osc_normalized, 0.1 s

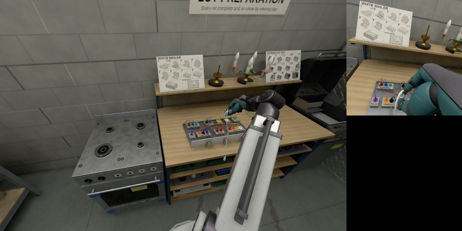R 514 -280 404, 22 41 -89, 92 -40 5, 0, tips 13 44 121, 17 65 123, 7 33 72, -8 29 64, -17 31 57. Base. Camera 37 150 825, 77 -18 -61, -23 -97 0

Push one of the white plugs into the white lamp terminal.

[-0.012, -0.170, -0.007, 0.012, 0.002, -0.118, 1.00, 0.000, 0.000, 0.000, 0.000, 0.000, 0.000, 0.000, 0.000, 0.000, 0.000, 0.000, 0.000, 0.000, 0.000, 0.000, 0.000, 0.000, 0.000]
